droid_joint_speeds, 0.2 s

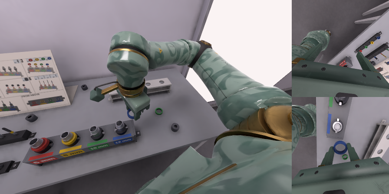R joints 100 37 -73 135 -131 128 -42, 358 -124 1018, 12 1 -99, 99 6 12, 41. L joints 154 88 -108 126 -139 163 -109, 313 401 1113, 0 1 -100, 98 19 0, 110. Torso joints 274. Base. Head -34 46. Camera 159 -45 1310, 58 -39 -72, -56 -83 0

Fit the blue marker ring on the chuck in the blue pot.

[0.10, -0.66, -0.12, -0.34, -0.09, 0.03, 0.29, 0.72, 0.00, -0.01, 0.00, 0.00, 0.01, -0.01, 0.02, 0.00, 0.000, 0.000, 0.000, 0.00, 0.00, 0.00]
